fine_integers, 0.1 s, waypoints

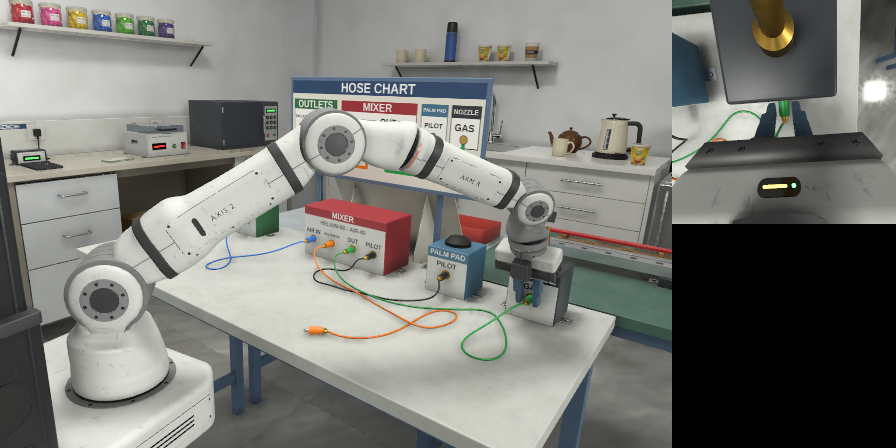R 589 -538 57, 34 -6 -94, -18 -98 0, 22. Base. Camera -392 -636 450, 85 46 -27, 49 -87 2
58931,-53818,5730,30471,-2689,5455,2216,0,0,0

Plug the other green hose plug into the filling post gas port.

58896,-53829,5764,30537,-2738,5472,3046,2,-8,-8
